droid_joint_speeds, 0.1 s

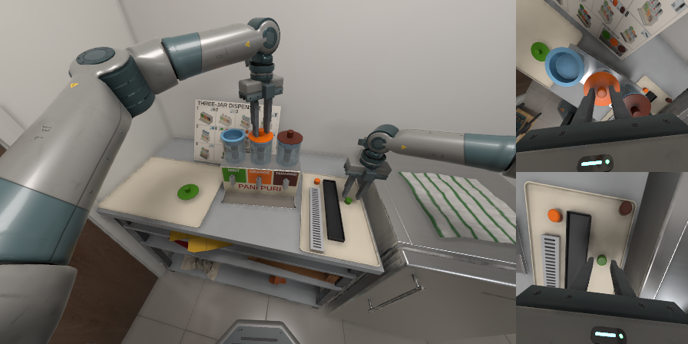R joints 98 54 -111 101 -88 76 -124, 599 -355 50, 0 0 -100, -16 -99 0, 41. L joints 107 10 -90 69 -76 98 -83, 678 10 284, 0 0 -100, 59 -80 0, 34. Torso joints 630. Base. Head 2 42. Camera 140 1 581, 74 3 -67, 4 -100 0

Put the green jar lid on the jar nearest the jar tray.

[0.00, 0.00, 0.00, 0.01, 0.00, 0.00, 0.00, 0.68, 0.11, -0.03, 0.05, -0.10, 0.07, 0.12, -0.04, 0.74, 0.000, 0.000, 0.000, 0.00, 0.00, 0.00]
